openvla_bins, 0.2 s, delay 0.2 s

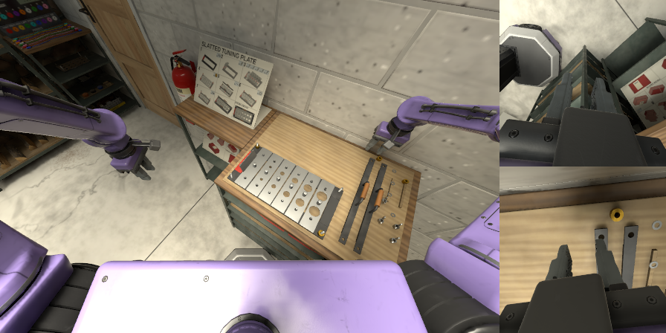R 517 -75 690, 6 43 90, 87 42 -26, 34. L -355 20 577, 0 53 84, 4 -84 53, 28. Base. Head 0 58. Camera 630, 0 -53 -85

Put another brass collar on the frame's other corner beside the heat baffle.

136 132 133 129 130 132 92 128 128 128 128 128 128 77 128 128 128 128 128
